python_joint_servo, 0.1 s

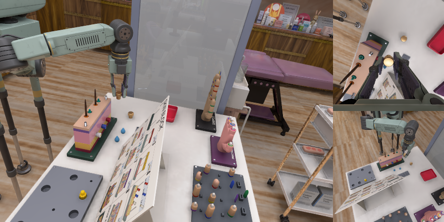R joints 63 115 -73 102 -61 100 -77, 669 -37 168, 0 0 -100, 84 54 0, 25. Torso joints 554. Camera 986 -801 622, -12 84 -53, 96 23 14
arm.servo_j([1.091, 2.012, -1.268, 1.785, -1.067, 1.748, -1.336])
arm.gripper.move(0.025)
torso.move(0.554)

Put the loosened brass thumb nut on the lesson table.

arm.servo_j([1.072, 2.000, -1.292, 1.777, -1.085, 1.735, -0.883])
arm.gripper.move(0.022)
torso.move(0.552)
